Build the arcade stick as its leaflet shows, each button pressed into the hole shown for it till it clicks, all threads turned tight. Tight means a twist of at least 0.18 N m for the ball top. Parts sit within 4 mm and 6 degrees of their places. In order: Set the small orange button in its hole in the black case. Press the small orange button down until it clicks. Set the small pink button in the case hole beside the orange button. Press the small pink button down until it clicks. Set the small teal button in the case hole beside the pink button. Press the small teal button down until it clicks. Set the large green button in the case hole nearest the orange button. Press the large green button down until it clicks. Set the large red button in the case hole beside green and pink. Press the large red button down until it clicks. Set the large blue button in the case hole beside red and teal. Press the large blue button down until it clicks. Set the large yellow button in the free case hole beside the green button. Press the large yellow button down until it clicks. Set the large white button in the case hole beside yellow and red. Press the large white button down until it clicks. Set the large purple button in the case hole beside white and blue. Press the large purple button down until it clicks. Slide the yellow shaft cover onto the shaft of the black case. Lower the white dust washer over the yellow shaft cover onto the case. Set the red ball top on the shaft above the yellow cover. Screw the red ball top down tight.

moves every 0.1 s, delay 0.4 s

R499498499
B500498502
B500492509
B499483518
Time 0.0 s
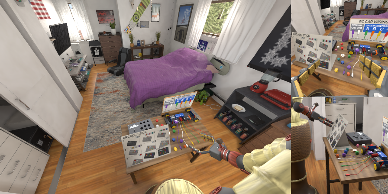C540 R592676334451554568582503557132e587544264

B499475528
B500467537
B500460544
B500453551
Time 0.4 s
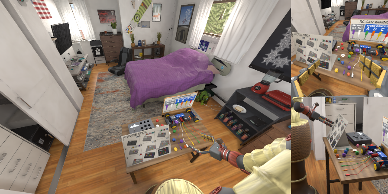C540 R593675334451554568582503557132e588544264

B500448557
B501444562
R500499499 B501442565
B501440566
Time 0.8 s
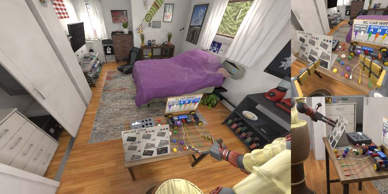C540 R592675334451554568582503557132e588544265

B501439567
B501439566
B500442564
B500445561
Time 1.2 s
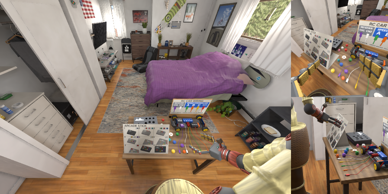C540 R592676334451554568582503557132e587544265

B500449556
B500455550
B500461543
B500468535
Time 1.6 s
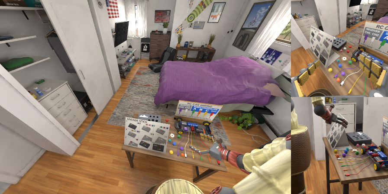C540 R591676334451554568582503557132e586544265

B500476526
B500485517
hold
hold
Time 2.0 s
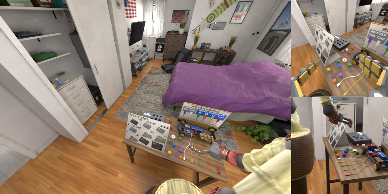C540 R591676334451554568582503557132e585544265

hold
R498507498500500500460 B500500500
R498517497500500500460
R496530495500500499460
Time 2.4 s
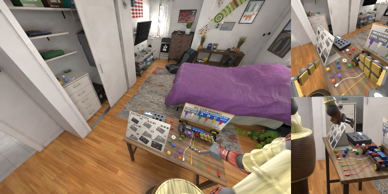C540 R591676334451554568582503557132e586544264

R493538493499500498500
R490544492499501498500
R489547492499501498460
R489548492499501498460
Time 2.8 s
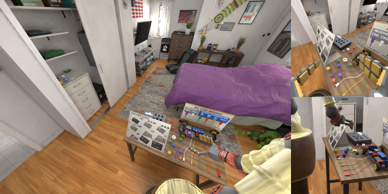C540 R591683333451554568582502557132e592548267

R490548491498501498460
R490547491498501497460
R489547491498501497460
R489543491499501498465
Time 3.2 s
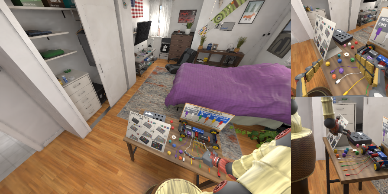C540 R587702330452555568582501557108e603562273

R490538491
R491527493499500499500
R493517494
R496506496
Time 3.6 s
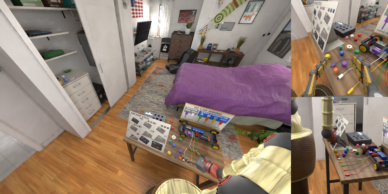C540 R583723327454558568583500556071e612579278

R498501498
hold
hold
hold
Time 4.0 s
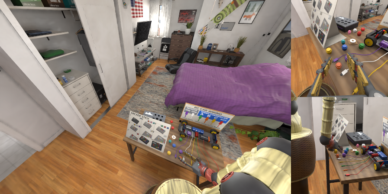C540 R580731325454558567583500556054e615587279

hold
R499497499
hold
R499497499
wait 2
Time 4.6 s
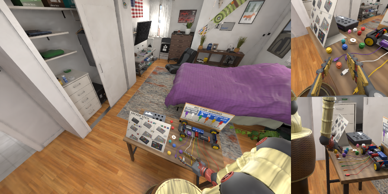C540 R580731325455559567583500556054e615587280

R498506498500500500487
R497513498
R497517498
R498517499
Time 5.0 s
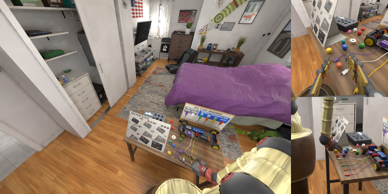C540 R580731325455559567583500556054e615586280

R498515499
R498512498500500499475
R499506499
R499502499
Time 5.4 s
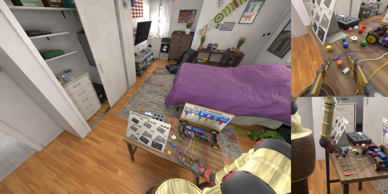C540 R579738324454559567583501556047e618594281

hold
hold
R498490503
R497480508500500500495
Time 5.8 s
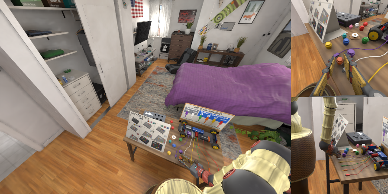C540 R579741324455559567583500556027e618597282

R495471520
R491468531
R488472542
R487479548501499500500
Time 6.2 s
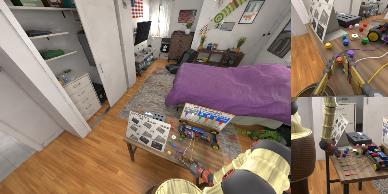C540 R578738326455559567583500556027e616593283

R486486551501498501500
R487491553
R486494553501499500500
R486495552501499500500
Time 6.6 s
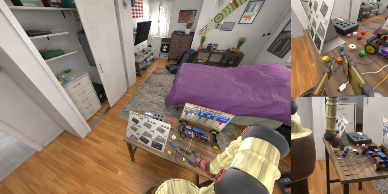C540 R575727342455560566582500557027e603582293

R485496552501499500500
R485496552501499500500
R484497552501499500500
R484496552501499500500
